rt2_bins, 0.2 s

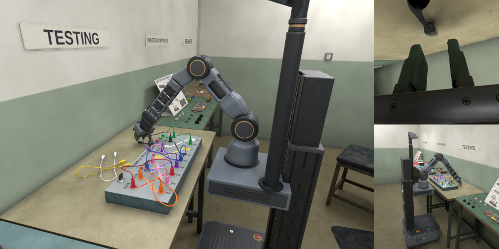R 608 -65 46, 57 -32 -76, 50 87 1, 29. Base. Camera 35 958 532, 27 -90 -34, -96 -29 2

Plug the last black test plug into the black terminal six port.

0 128 128 127 128 129 128 177 128 128 128
